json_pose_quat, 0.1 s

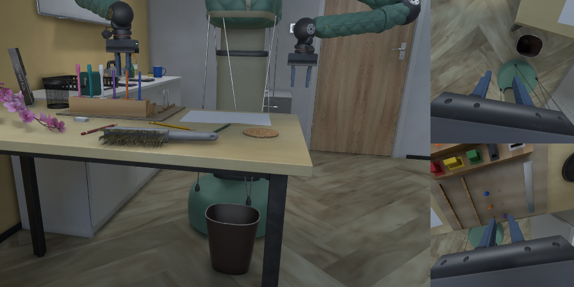R 570 -377 875, 2 0 -100, 1 -100 0, 26. L 383 290 842, 0 0 -100, 0 -100 0, 46. Base. Camera 1739 189 958, -95 -17 -27, -18 98 2
{"right": {"position": [0.570, -0.377, 0.875], "rotation": [0.000, -1.000, -0.004, -0.010], "gripper": 0.026}, "left": {"position": [0.383, 0.290, 0.842], "rotation": [0.002, 1.000, 0.001, -0.002], "gripper": 0.046}, "base": [0.000, 0.000, 0.000]}

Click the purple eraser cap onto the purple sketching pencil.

{"right": {"position": [0.541, -0.381, 0.830], "rotation": [0.000, -1.000, -0.004, -0.004]}, "left": {"position": [0.383, 0.291, 0.842]}}
